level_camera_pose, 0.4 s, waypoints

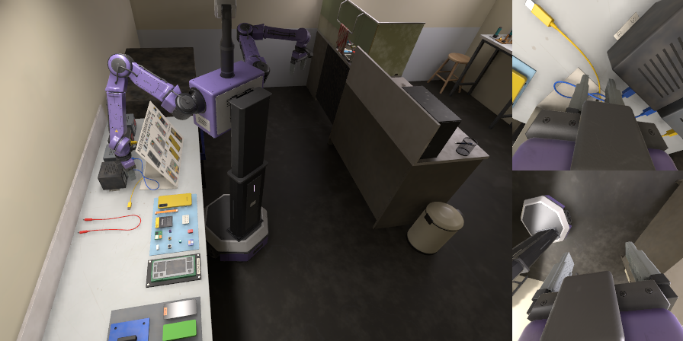R 305 829 1728, 0 100 0, 69 0 72, 94. L -571 1077 997, -1 100 -1, -69 0 72, 32. Base. Camera 1154, 4 71 70, 100 -6 0
R576707682500600500569500572094 L357769499499600499431500572032 B500500500

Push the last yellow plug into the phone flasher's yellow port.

L360772483500600499405500532032
